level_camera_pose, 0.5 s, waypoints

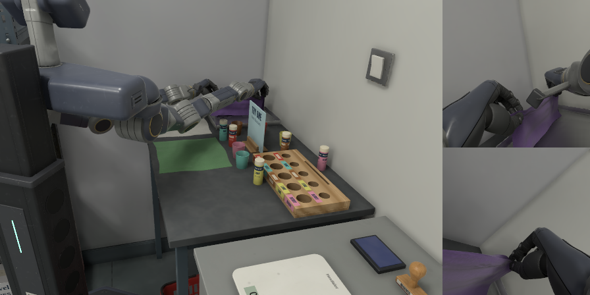R 186 490 1557, 46 73 51, 26 -66 70, 1, tips 13 40 125, 21 52 126, 4 59 124, -13 49 122, -28 51 109. L -5 475 1494, 71 61 35, -18 64 -75, 0, tips 16 -41 122, 21 -56 125, 4 -54 124, -12 -51 122, -28 -52 109. Base. Camera 1451, 1 44 90, 100 -3 0
R547623639546573551526434570001t500500500i500500500m500500500r500500500l500500500 L499619624571561535482564425000t500500500i500500500m500500500r500500500l500500500 B500500500

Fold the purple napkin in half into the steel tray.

R550629632542584534539449577000t504514496i499489496m500499500 L502626616574564521481550416000t500495498i500506498m500500499r500499500l500499500
